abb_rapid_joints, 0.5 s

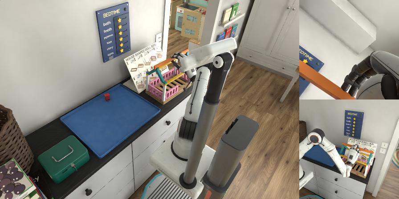R joints 67 40 112 76 143 152, 507 -453 295, 100 -8 0, 0 -2 100, 18, tips 21 47 176, 34 86 178, 9 86 178, -14 61 79, -31 59 72. Torso joints 571. Base. Camera -237 675 1086, 49 -57 -67, -75 -66 2
MoveAbsJ [67.1,39.8,111.5,75.5,142.7,152.0], vmax, fine, tool0;
g_MoveTo 17.9;
Set_thumb [21.5,47.0,176.3];
Set_index [33.6,86.1,177.6];
Set_middle [9.2,86.2,178.1];
Set_ring [-14.5,61.0,79.4];
Set_little [-31.1,59.0,72.1];
Set_torso [570.6];
Set_base [0.0,0.0,0.0];

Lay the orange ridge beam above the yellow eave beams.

MoveAbsJ [67.1,40.6,111.2,74.9,143.4,151.1], vmax, fine, tool0;
g_MoveTo 2.8;
Set_thumb [24.9,76.3,166.2];
Set_index [31.3,71.6,172.6];
Set_middle [8.2,71.8,172.1];
Set_ring [-15.0,60.9,79.4];
Set_little [-30.5,58.9,72.3];
Set_base [0.0,0.1,0.0];
